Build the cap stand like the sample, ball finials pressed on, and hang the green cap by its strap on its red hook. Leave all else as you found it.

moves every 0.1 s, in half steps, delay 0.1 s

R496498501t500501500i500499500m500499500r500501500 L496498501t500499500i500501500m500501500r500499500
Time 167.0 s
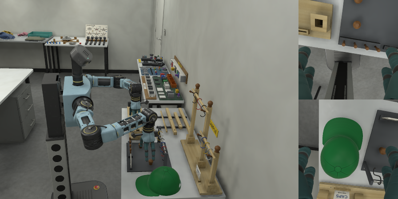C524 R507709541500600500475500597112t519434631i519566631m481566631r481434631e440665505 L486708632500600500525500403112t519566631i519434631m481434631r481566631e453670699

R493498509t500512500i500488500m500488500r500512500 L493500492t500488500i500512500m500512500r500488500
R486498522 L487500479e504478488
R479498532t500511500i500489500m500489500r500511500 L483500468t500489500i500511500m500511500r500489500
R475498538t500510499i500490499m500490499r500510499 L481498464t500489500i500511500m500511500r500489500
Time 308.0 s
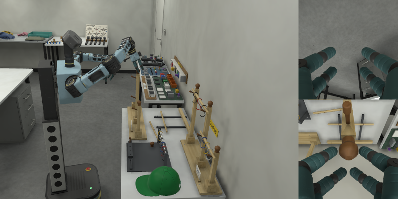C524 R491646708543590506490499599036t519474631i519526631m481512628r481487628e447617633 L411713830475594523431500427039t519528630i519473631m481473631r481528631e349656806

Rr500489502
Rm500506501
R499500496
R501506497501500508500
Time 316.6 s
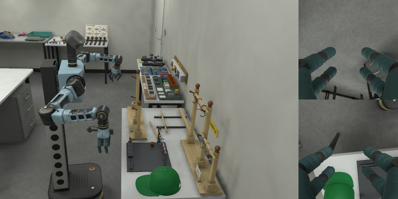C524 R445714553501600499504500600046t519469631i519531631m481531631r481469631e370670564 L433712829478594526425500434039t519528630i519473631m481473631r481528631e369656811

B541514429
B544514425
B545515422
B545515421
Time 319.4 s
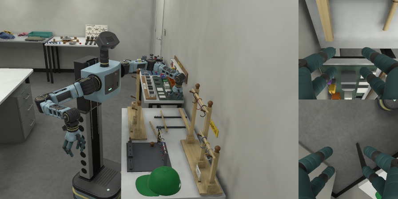C524 R407714544500600499563501578046t519469631i519531631m481531631r481469631e352669597 L572724758496594535400499491039t519528630i519473631m481473631r481528631e512659783

L570572402
L565572408
L548570431
L529562456
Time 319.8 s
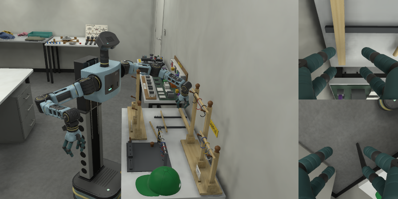C524 R407714544500600499563501578046t519469631i519531631m481531631r481469631e352669597 L583736742496594534400499491039t519528630i519473631m481473631r481528631e522666761

L512544481
hold
L500508500499500498500
hold
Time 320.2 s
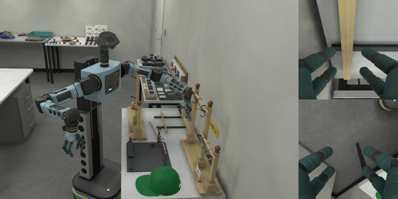C524 R407715544500600499563501578046t519469631i519531631m481531631r481469631e352670597 L587744736497594534400500491039t519528630i519473631m481473631r481528631e523671750

hold
hold
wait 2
L499500504
hold
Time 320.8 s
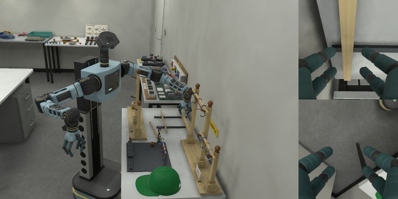C524 R407715544500600499563501578046t519469631i519531631m481531631r481469631e352670597 L587745736497594534400500491039t519528630i519473631m481473631r481528631e523671750

L499500504
hold
hold
L498516501
L500532500
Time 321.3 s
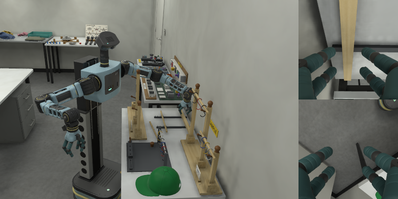C524 R407715544500600499563501578046t519469631i519531631m481531631r481469631e352670597 L587745736497594534400500491039t519528630i519473631m481473631r481528631e523671750

L499548498
L499552498
L498550501
L499542503
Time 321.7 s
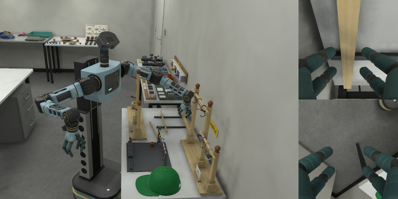C524 R407715544500600499563501578046t519469631i519531631m481531631r481469631e352670597 L588753736497594534400500491039t519528630i519473631m481473631r481528631e523674746

L499528503
hold
hold
L498500501
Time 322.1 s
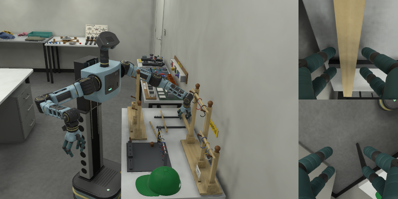C524 R407715544500600499563501578046t519469631i519531631m481531631r481469631e352670597 L588757736497594534400500491039t519528630i519473631m481473631r481528631e522678741

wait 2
Lt500496500i500504500m500504500r500495500
hold
Lm500504500
Lt500496500i500504500m500504500r500495500
